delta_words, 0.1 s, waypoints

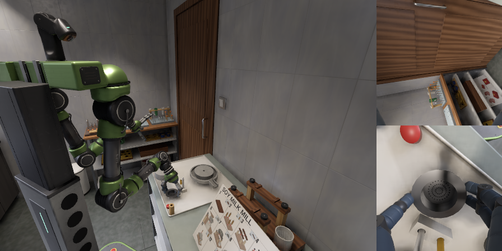R -107 773 866, 0 100 0, -89 0 45, 75, tips 0 -47 146, 12 45 147, -12 46 147. L -304 494 1258, 66 33 67, -26 94 -21, 126, tips 0 103 127, 12 -102 129, -12 -102 129. Base. Camera 805, 0 36 93, 100 1 0

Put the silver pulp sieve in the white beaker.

R right 1 up 1 tipaway 0 close 16t500503500i500497500m500497500 L right 0t500500500i500500500m500500500 B500501500
